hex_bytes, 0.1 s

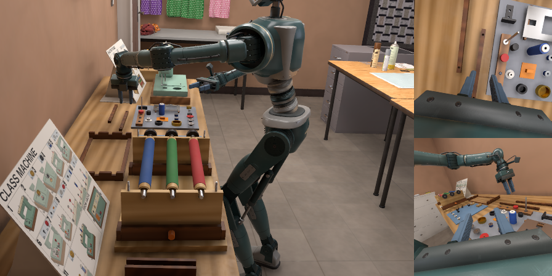R -25 509 1939, -58 0 -82, -82 0 58, 49. L -332 546 1788, -1 95 30, 100 1 0, 32. Base. Camera 651, 2 37 93, 100 -5 0

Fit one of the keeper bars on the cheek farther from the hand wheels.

8008008008008008008E281F7CF8437EA81F7BEB57800800800
